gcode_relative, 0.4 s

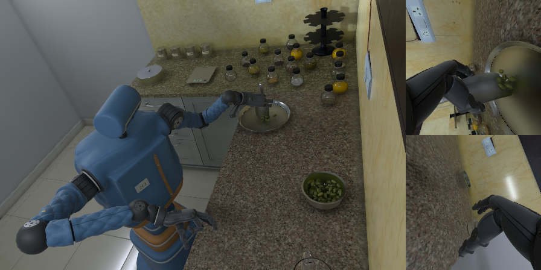R 556 -109 1011, 58 -5 -81, 42 87 24, 96, tips 17 -10 123, 29 104 124, 6 104 125, -13 40 66. L 306 672 963, -19 75 -64, -95 -29 -6, 59, tips 17 -6 124, 27 -83 125, 6 -78 124, -14 -43 56. Camera 1104 -411 1900, -61 49 -62, 74 63 -23

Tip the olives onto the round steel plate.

T2 G91 G1 X0.0 Y0.0 Z0.0 A0.0 B0.0 C0.0 S43.7
